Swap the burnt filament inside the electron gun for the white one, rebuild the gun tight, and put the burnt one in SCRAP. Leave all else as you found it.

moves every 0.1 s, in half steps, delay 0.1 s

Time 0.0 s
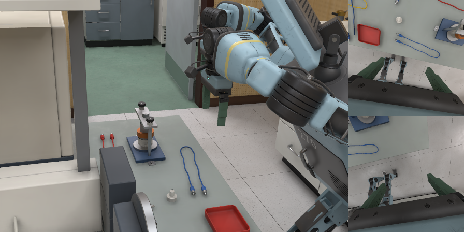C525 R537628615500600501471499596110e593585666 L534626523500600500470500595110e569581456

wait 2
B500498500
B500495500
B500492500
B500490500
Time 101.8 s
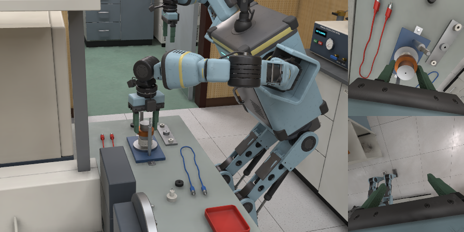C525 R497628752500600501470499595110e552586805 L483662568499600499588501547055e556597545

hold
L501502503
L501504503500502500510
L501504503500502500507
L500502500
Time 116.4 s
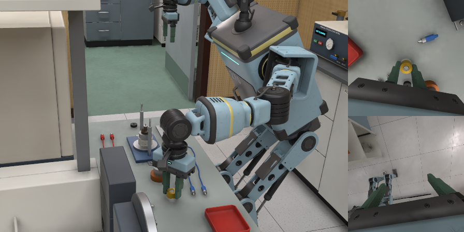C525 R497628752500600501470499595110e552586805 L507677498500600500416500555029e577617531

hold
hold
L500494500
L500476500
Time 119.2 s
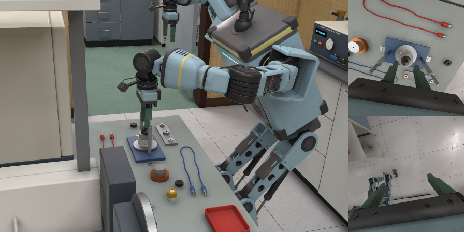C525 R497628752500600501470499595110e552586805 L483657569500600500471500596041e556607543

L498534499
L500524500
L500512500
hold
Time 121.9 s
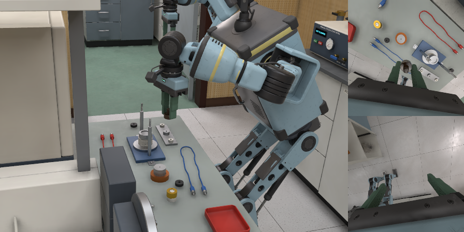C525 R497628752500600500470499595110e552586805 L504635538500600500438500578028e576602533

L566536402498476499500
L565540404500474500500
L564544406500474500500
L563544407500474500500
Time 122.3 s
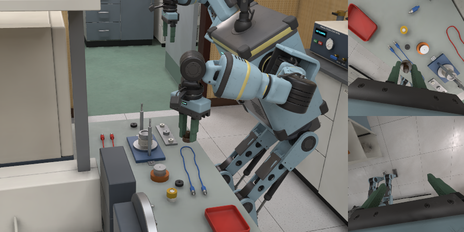C525 R497628752500600500470499595110e552586805 L518644517500600500424500565028e591606528

L563548407500474500500
L561550408500476500500
L560554410498476499500
L559556412498476499500
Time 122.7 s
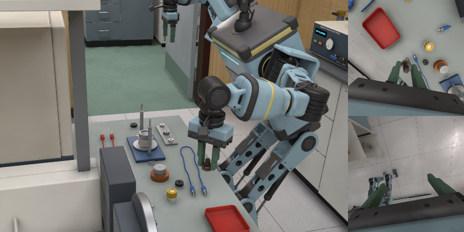C525 R497628752500600500470499595110e552586805 L532654497500600501413500550028e601612527

L556560419500476500500
L547558432499478502500
L532552454497484501500
L517540475498490499500
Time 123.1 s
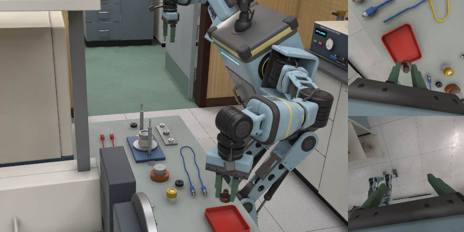C525 R497628752500600501470499595110e552586805 L543667480500600500406500534028e604616526

L506524490500494500500
hold
hold
hold
L498494499500488500500
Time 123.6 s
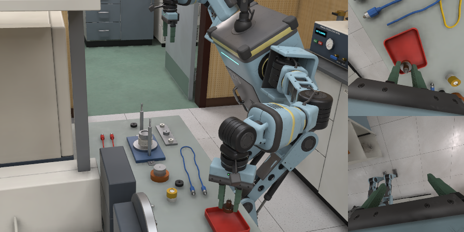C525 R497628752500600501470499595110e552586805 L544671478500600500405500531028e605617526

L497490498500474500500e494490499
L492490493500456500500e485490498
L488492488500442500500e478492499
L486500485500438500500
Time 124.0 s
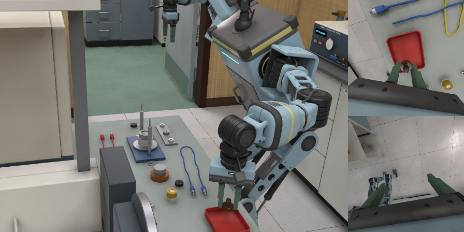C525 R497628752500600501470499595110e552586805 L543670477500600500401500513028e603616526

L485504486500440500500
L492510490500450500500
L496510495500464500500
L498504499500482500500
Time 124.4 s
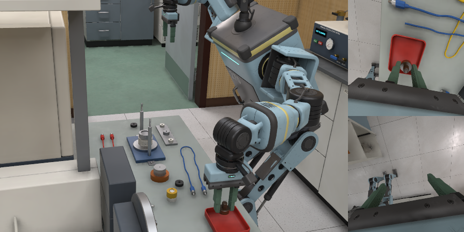C525 R497628752500600501470499595110e552586805 L541670475500600500405500470028e598616527

hold
L500500500500500500500
hold
L501502498
L505512491
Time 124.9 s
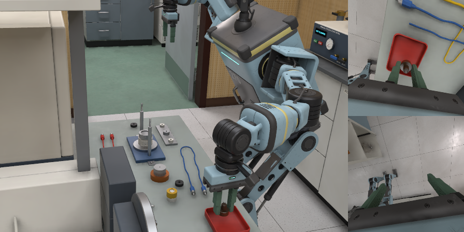C525 R497628752500600501470499595110e552586805 L541671474500600500407500462028e597616527

L508526486
L506532490
L501530494
L501520498
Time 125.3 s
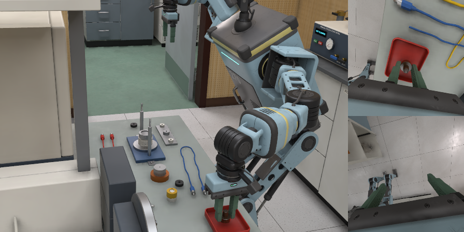C525 R497628752500600501470499595110e552586805 L542676472500600500407500462028e596617527

L500506500500500500510
hold
hold
hold
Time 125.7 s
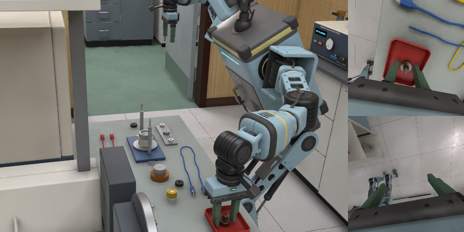C525 R497628752500600501470499595110e552586805 L542678472500600500407500462038e596618527

hold
L500500500
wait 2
L500482500
L499464502500502500509
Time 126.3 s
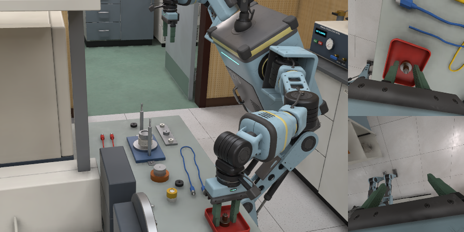C525 R497628752500600501470499595110e552586805 L542678472500600500407500462038e596618527

L490454508500512500500
L477454519500524500500
L450460538500542500500
L425468553500558500500
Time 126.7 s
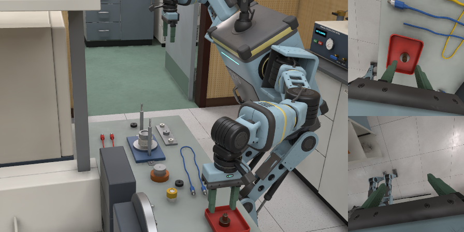C525 R497628752500600501470499595110e552586805 L538668475500600500403500474047e596616527

L406478566500568500500
L403488571500570500500e446486510
L406500570500568500500e444488513
L415510562500562500500
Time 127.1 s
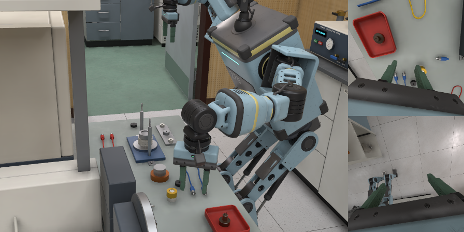C525 R497628752500600501470499595110e552586805 L519664489500600500403500525047e586613528

L439522545500548500500
L463526527500532500500
L484518512502516501500
hold
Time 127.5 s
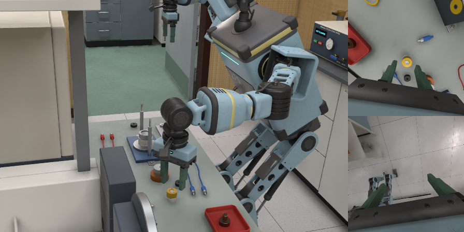C525 R497628752500600501470499595110e552586805 L507669498500600500416500554047e577614531

hold
hold
L500520500500500500494
L500540500
L500546500
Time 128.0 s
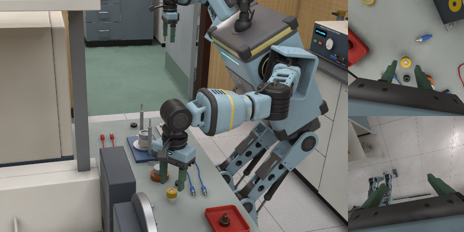C525 R497628752500600501470499595110e552586805 L507670498500600500416500555047e576615531

L500538500
L500522500
hold
L500500500
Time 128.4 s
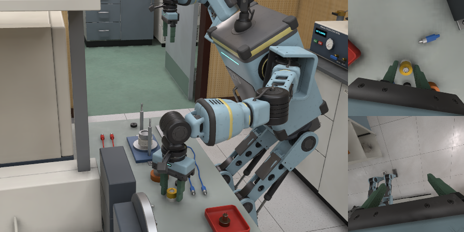C525 R497628752500600501470499595110e552586805 L507678498500600501416500555041e576618531

L500500500499500502478
hold
hold
hold
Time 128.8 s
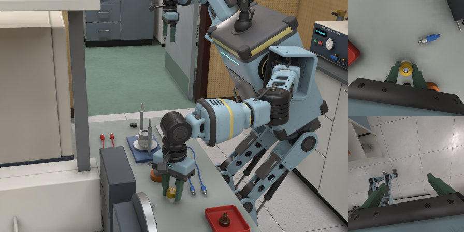C525 R497628752500600501470499595110e552586805 L507678498499600500416499555029e577618531

hold
hold
L500480500
L499458502500504500500
L497434512500510500500
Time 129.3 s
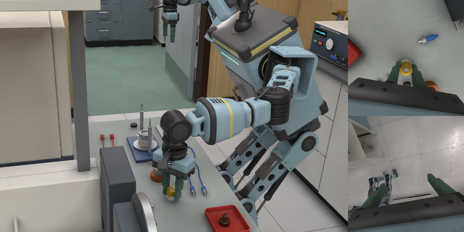C525 R497628752500600501470499595110e552586805 L507676498499600500416499555029e577617531

L492416525499516497500
L485404545498520499500
L479406564500522500500
L475414578500522500500e490462508
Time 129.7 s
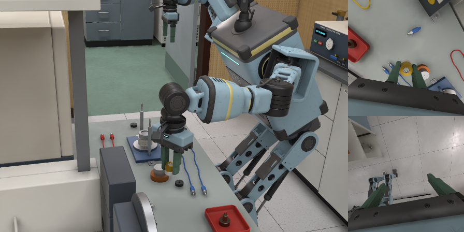C525 R497628752500600501470499595110e552586805 L505658505500600499424500565029e577611531

L469422589501524498500e480462514
L468434595501524498500e475470515
L465444600500522500500e471470518
L464456606500522500500
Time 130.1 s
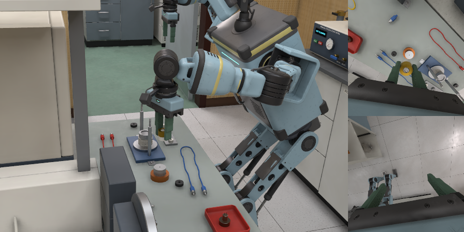C525 R497628752500600501470499595110e552586805 L498642525500600500437500577029e573604534

L463464611500522500500
L462480612502524501500
L460498611502524501500
L462526605500522500500
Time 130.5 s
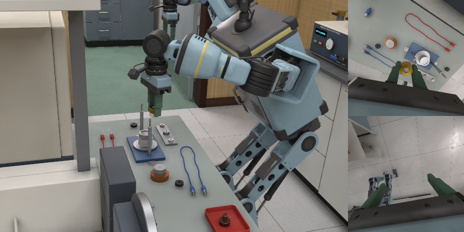C525 R497628752500600501470499595110e552586805 L490636549500600500451500587029e566599538

L466550594500522500500
L476574569501522498500e471524513
L484586544500520500500e484532504
L492578521502514501500e492532498
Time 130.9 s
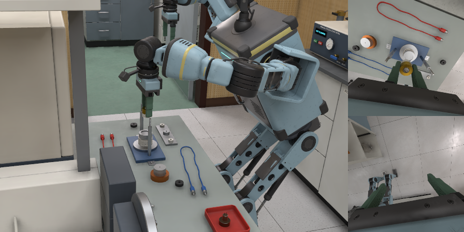C525 R497628752500600501470499595110e552586805 L484648567500600499466501594029e557602543

L499558506502508501500e501526494
L500534500e502512497
L501522498
L500506500500500500500
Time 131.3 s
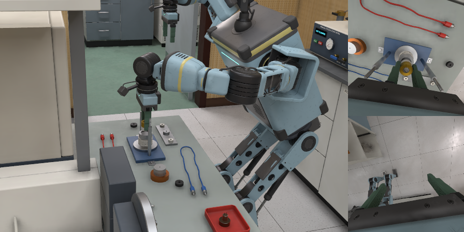C525 R497628752500600501470499595110e552586805 L483660568500600500471500596029e556608543

hold
hold
L500504500
L500508500
L500508500
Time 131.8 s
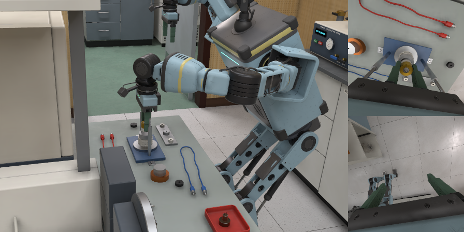C525 R497628752500600501470499595110e552586805 L483660568500600500471500596029e556608543

L500506500
L500508500
L500508500
L500508500
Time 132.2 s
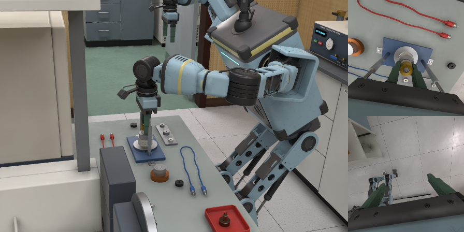C525 R497628752500600501470499595110e552586805 L483662568500600500471500596029e556609542

L500510500
L500512500
L500512500
hold
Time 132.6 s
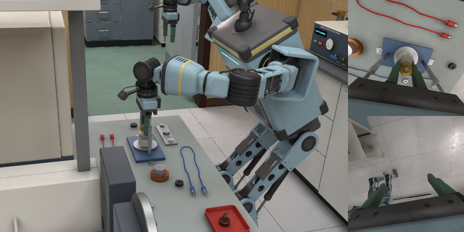C525 R497628752500600501470499595110e552586805 L483663568500600500471500596029e556609542

L500510500
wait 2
L500516500
L500522500
L500526500
L500530500
hold
